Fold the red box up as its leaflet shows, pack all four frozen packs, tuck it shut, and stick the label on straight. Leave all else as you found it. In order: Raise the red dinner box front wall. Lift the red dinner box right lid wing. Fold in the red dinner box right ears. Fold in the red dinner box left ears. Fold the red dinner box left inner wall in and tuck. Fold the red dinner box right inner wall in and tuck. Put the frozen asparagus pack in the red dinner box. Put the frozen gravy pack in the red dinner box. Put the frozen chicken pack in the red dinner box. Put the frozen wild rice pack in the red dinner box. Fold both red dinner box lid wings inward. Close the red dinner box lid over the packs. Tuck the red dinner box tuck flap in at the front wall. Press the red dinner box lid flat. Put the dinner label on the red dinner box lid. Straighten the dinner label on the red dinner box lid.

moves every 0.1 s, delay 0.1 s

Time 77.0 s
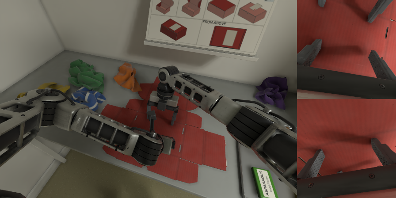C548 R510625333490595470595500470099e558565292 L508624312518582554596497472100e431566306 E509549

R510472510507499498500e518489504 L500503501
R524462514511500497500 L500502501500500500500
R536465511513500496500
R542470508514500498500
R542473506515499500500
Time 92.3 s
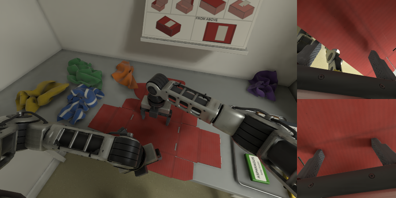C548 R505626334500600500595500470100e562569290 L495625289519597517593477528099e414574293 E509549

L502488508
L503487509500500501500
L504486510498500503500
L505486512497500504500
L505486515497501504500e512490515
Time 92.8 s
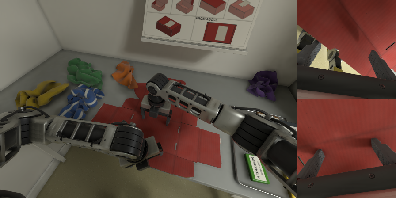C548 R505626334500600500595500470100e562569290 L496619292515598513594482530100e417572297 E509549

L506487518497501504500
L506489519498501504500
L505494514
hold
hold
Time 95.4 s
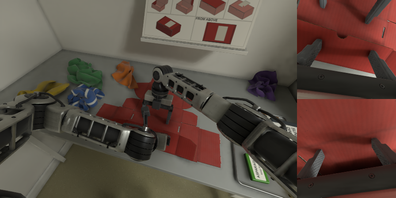C548 R505625335491595470595500470100e552564294 L503619313517583553597496475098e425567305 E509549

R506493506502500499500
R513474514506500498500e519490505
R498506501498500501500e495500499 L500502500499499500503
Re485506496 L498501497499499500503
hold
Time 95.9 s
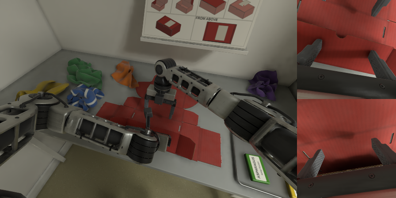C548 R505625335491595470595500470099e552564293 L504618313518581556597497474101e425567304 E509549

L499505501499500502497
hold
hold
R509487505507501498503 L498506502500501502500
R521473511515501495493 L499507503500502503500
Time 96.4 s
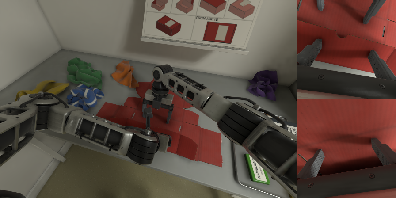C548 R506624335491595472595500470100e556564293 L504619313518581555596497473098e426567304 E509549

R537473516521501493500 L499508504499503504500
R549482518523500492494 L499509504499503504505
R552491523523500492500
R550497528521500493500 L498509501
R549501536519500495500
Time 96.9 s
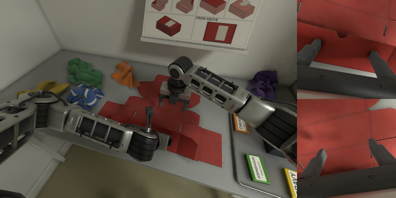C548 R531613347505599516595500469090e580563288 L505619315519582555595499469102e425566305 E509549

R549503543518500495500e523493492
R546506545517501495500
R538509541517501496500 L498509501499500503503
R524519527514500497500 L498509501499500503503
R511527514510500498500 L498509501499500503503
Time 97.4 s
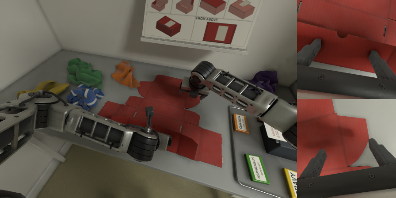C548 R552616367512589544595503468090e587563284 L505619315519582555595499469103e425566305 E509549

R503526506505500499500 L498509500499500503496
R499520502
R499511501
R499507501500500500500
hold
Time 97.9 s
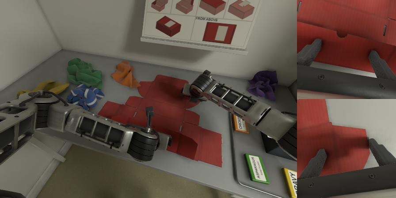C548 R553625369514585550595503469090e586566283 L505619315519582555595499469100e426567305 E509549

hold
R500507500499501501492
R501507500499502501483
R502507500
R499507499499501501495
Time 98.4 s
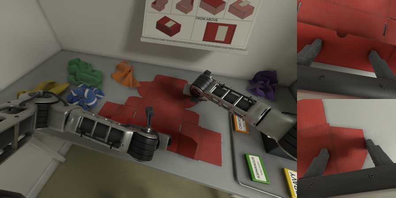C548 R554625369514585550594503467076e586566283 L505619315518582555595499469100e426567305 E509549

R499507499
R498507499498500499494
R497505499496500494500
R496503500494500488493
R494500500492500482500
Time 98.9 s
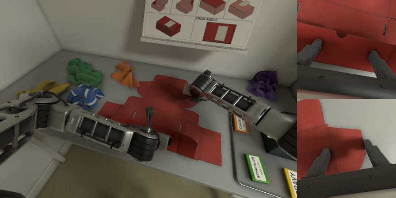C548 R555624369520585548594497466069e583565285 L505619315518582555595500469100e426567305 E509549

R492499501490499477492
R490498502489500474500
R490498501489500473500
R491500501491500480500
R493502500494500489500
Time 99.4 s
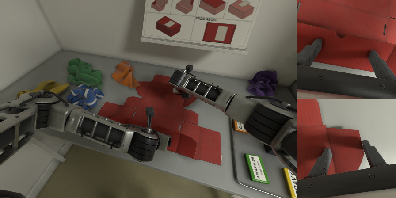C548 R553620370557574536582451471064e560561295 L505619315518582555595500469099e426567305 E509549

hold
R495506499498500500500
hold
hold
R495506499499500501516
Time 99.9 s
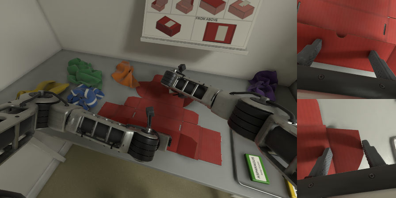C548 R552619370562571534579445472064e557560295 L505619315518582555595500469099e426567305 E509549

R496505499499500503511 L499509501
R498503498501498512500e527498498
R502494495503498521500 L499509501
R504487495504497525500 L499509501499500501500
R508484496506497529494
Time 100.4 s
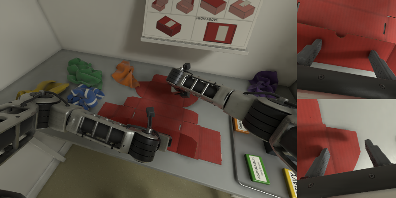C548 R552617369545581538589464472075e575560292 L504620314517582555595501469099e426567304 E509549

R510487494508496537500
R513491492511497544488
R516495491515501546500e555512444
R517500491516505543487
R516505492514505537500
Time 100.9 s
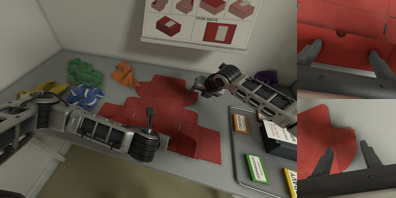C548 R559611365481580557589539475045e604565267 L504619314517582555595501469099e426567305 E509549

R515509492512504533500e510519459
R514508494510504525500e500522468
R509505498506503512500
hold
R500501501
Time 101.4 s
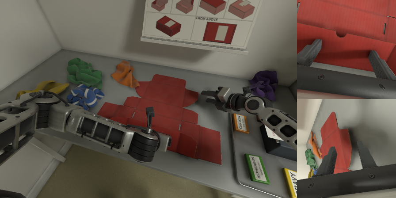C548 R565614361455554571561577480044e607572254 L504619314517582555595501469099e426567305 E509549

hold
R494506503499499500500
R482516509
R475518512499499501500
R478510510
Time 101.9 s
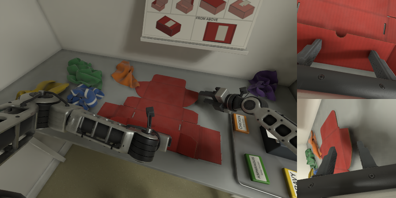C548 R560618364454555570561576480044e602575258 L504619314517582555595501469099e426567305 E509549

R483504507500500500468
R484503506
R486503505
R492501503
hold
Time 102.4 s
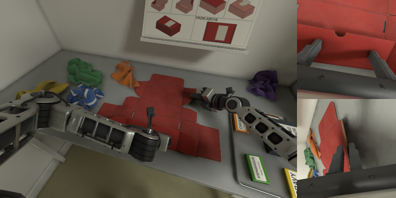C548 R551620367454555570561577481012e598577261 L504619315516581556595502469100e427567305 E509549

hold
R500500501500500500488
hold
R500501501
hold
